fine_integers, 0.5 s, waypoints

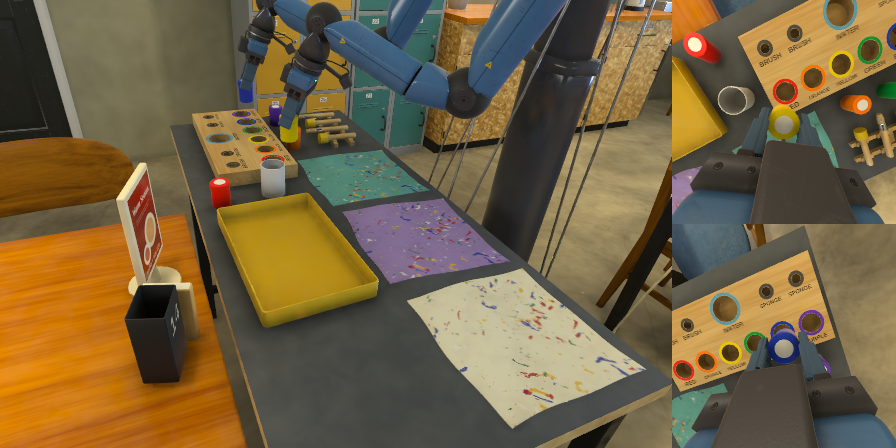R 585 -368 148, 34 -1 -94, -3 -100 0, 40. L 509 -69 149, 30 -15 -94, -45 -89 0, 40. Base. Camera 663 915 509, -23 -81 -54, -97 24 5
58491,-36813,14814,30881,-525,5422,4048,50927,-6933,14878,29370,-7010,5120,4050,0,0,0

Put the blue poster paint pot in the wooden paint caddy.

58648,-36117,11987,30866,-520,5424,3463,50915,-6824,14909,29355,-7004,5127,3468,-5,40,5
